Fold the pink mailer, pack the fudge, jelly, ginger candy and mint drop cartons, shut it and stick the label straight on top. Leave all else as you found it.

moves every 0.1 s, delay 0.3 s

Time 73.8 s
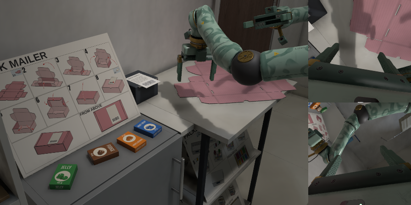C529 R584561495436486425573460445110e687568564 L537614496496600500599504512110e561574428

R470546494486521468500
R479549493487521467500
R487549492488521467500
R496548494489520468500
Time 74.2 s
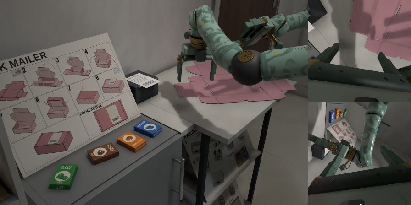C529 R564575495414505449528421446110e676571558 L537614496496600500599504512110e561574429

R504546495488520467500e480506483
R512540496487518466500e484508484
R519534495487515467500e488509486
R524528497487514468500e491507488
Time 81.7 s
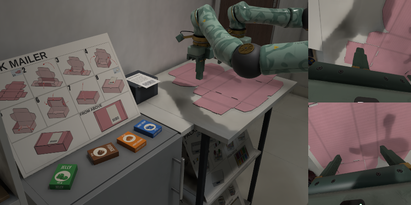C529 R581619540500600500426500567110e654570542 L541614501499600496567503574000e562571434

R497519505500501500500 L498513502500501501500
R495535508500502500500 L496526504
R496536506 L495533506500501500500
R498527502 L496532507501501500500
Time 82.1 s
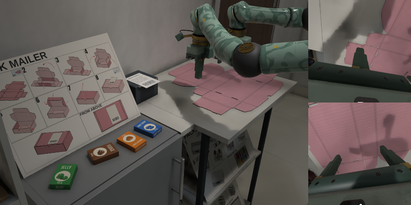C529 R581619540500600500426500567110e654570542 L541615502498600497567503574000e563571435

R500518500 L499527505
R501512500 L502522503
R501507500 L502516503
L502512503
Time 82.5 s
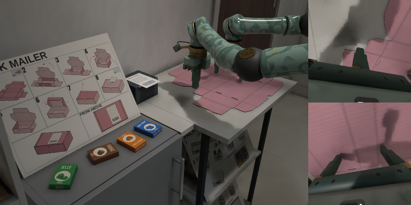C529 R580632543500600500427501569110e652575537 L539625504498600497568504573000e566576438

L504507505
L506502507
L506500507
hold
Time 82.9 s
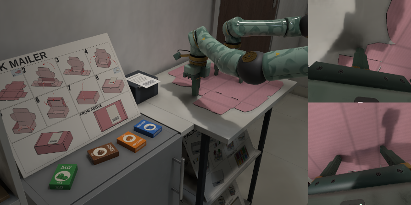C529 R580634543500600499427501569109e652575536 L540635505498600498568503573000e568579440

hold
L502498503
L502495502
L502491503
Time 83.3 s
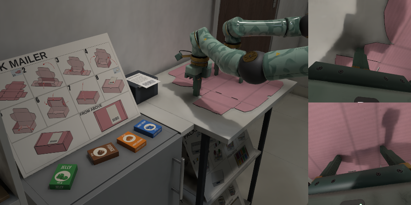C529 R580634543500600500427501569109e652575536 L541635506497600497568504573000e569579441

L503488504
L505484506
L507481508
L511480511502500498500
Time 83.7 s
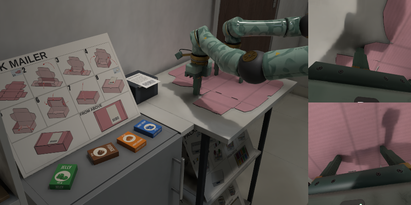C529 R580634543500600500427501569109e652575536 L541633506497600497568504573000e569579441

L514481514504500497500
L517485518506500495500
L519489521507501493500
L520496521508500492500
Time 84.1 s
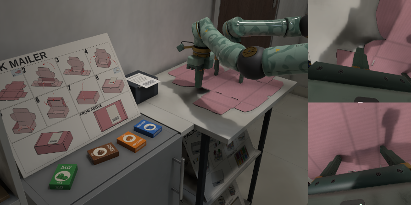C529 R580634543500600500427501569109e652575536 L543626509498600498568503573000e568576442

L519500521510500491500
L518505520511500490500
L517510519511500490500
L516515517511500490500
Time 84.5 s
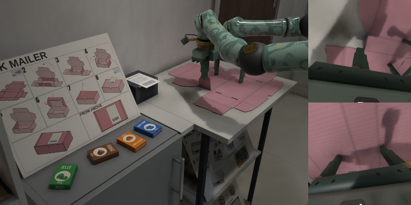C529 R580634543500600499427501569109e652575536 L550621516506600507568491573000e570574444

L513517515510500490500
L509517510508500492500
L505515506506500495500
L503511503504500497500
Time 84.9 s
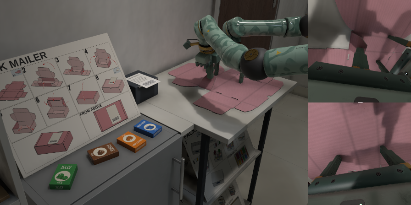C529 R580634543500600499427501569109e652575536 L558625524520595522565470569000e572579445

L502508502
hold
hold
hold
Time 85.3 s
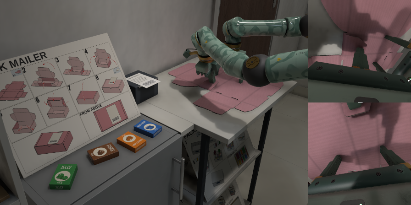C529 R580634543500600499427501569109e652575536 L561631527529591531562458566000e574583444

hold
hold
L499501501
hold
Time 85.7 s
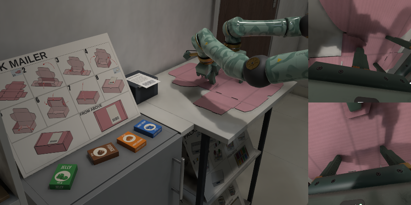C529 R580634543500600499427501569109e652575536 L561632528529591531562458566000e574584444

hold
hold
L498489499499500501500
L495478496498500502500
L490472490493500507500
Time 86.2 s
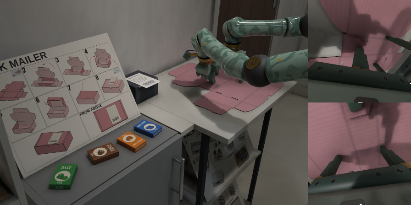C529 R580634543500600499427501569109e652575536 L561632528529591531562458566000e574583445

L486472485487500512500
L482475482484500515500
L484481478484502515500
L504490473489512511500
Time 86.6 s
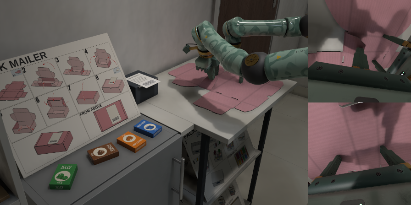C529 R580634543500600499427501569109e652575536 L559626526527592529563461567000e572580444

L526498469494524506500
L537503466497530503500
L540502466498531502500
L540502466498531502500
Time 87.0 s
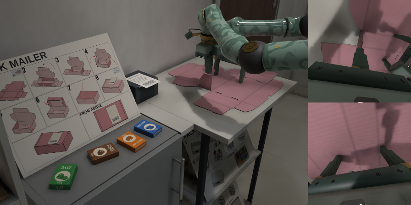C529 R580634543500600499427501569109e652575536 L553616518507599509570489570000e569574443

L540503468497531502500
L542505473497531501500e499508487
L544506479498531500500e503511495
L546509488498531500500e508512505
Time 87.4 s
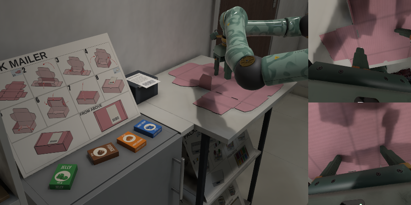C529 R580634543500600499427501569110e652575536 L571616503502600504595497530000e564580431

L549513497498531500500e513514515
L553515508498531499500e520514525
L555518516498531498500e524512531
L555519520499530498500e531514533
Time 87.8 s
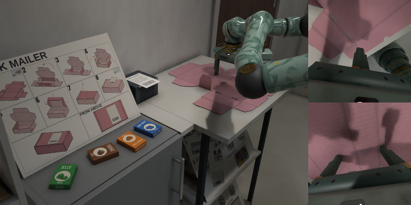C529 R580634543500600500427501569110e652575536 L589619494501600501599500486000e565584428

L552519520500528498500e536519530
L531519514500517499500e529520516
L509520507500506499500
L498517503
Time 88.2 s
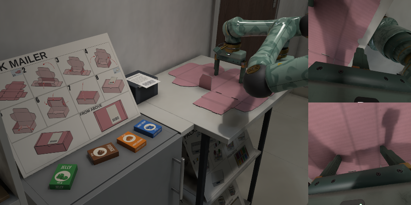C529 R580634543500600499427501569110e652575536 L612626499502600498582497444000e575590440

L497512503501500500500
L494506506
L491503508
L492502507
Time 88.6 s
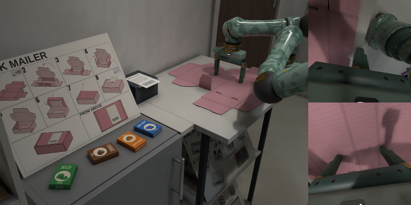C529 R580634543500600500427501569110e652575536 L619633503503600497573496431000e584597443

hold
hold
L496499505
L495495506
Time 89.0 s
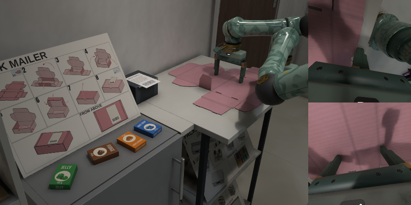C529 R580634543500600500427500569109e651575536 L618635505503600497572496431000e585598443

L494491506
L495489504
L495487504
L494486505
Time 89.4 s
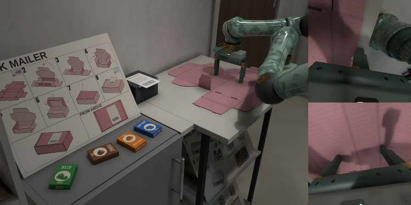C529 R579634543500600499427501568110e652575536 L617634506503600497572495431000e584597444

L493485507502500502500
L491485508504500504500
L489485510506499506500
L487487512507499508500e493489502
